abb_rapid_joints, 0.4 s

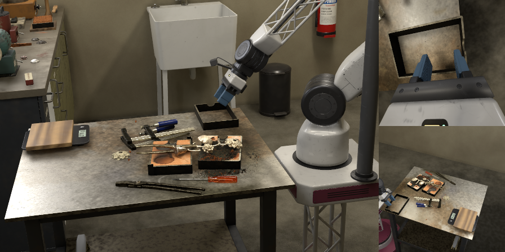R joints 25 -45 44 139 63 17 98, 369 -110 63, 61 0 -79, 0 -100 0, 49. Camera 768 1829 752, -13 -92 -37, -99 16 -5
MoveAbsJ [25.2,-45.5,44.3,138.6,63.3,17.0,97.5], vmax, fine, tool0;
g_MoveTo 49.0;

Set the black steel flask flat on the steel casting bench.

MoveAbsJ [28.7,-46.2,49.0,133.8,61.7,19.5,96.4], vmax, fine, tool0;
